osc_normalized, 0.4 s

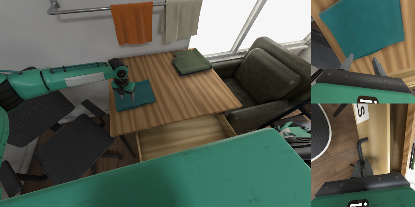R 174 -244 716, 73 0 -69, 69 -1 73, 12. L 583 34 884, 0 0 -100, -51 -86 0, 60. Base. Head -14 54. Camera 124 -18 1434, 56 -14 -82, -25 -97 0

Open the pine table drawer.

[-0.065, 0.000, 0.000, 0.005, 0.016, -0.001, 0.89, 0.000, 0.000, 0.000, 0.000, 0.000, 0.000, -0.10, 0.000, 0.000, 0.000, 0.000, 0.000]
